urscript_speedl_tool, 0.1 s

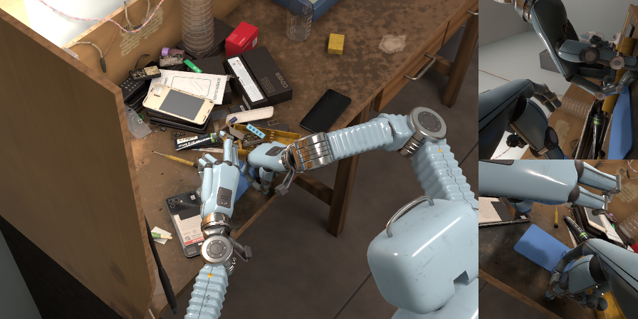R 58 1372 988, 15 98 -15, -70 21 68, 0, tips 23 77 127, 24 92 125, 5 62 78, -10 58 73, -21 58 67. L -59 1300 989, -47 57 67, -32 60 -74, 108, tips 14 -29 126, 25 -155 128, 6 -155 127, -9 -63 72, -21 -61 62. Camera 2145, 0 79 61, 100 0 0

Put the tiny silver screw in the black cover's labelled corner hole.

speedl(in_tool([0.000, 0.000, 0.000, 0.00, 0.00, 0.00]), a=5) # right
rq_move(255) # right
set_thumb([0.000, 0.000, 0.000]) # right
set_index([0.000, 0.000, 0.000]) # right
set_middle([0.000, 0.000, 0.000]) # right
set_ring([0.000, 0.000, 0.000]) # right
set_little([0.000, 0.000, 0.000]) # right
speedl(in_tool([0.000, 0.000, 0.000, 0.00, 0.00, 0.00]), a=5) # left
rq_move(0) # left
set_thumb([0.000, 0.000, 0.000]) # left
set_index([0.000, 0.000, 0.000]) # left
set_middle([0.000, 0.000, 0.000]) # left
set_ring([0.000, 0.000, 0.000]) # left
set_little([0.000, 0.000, 0.000]) # left
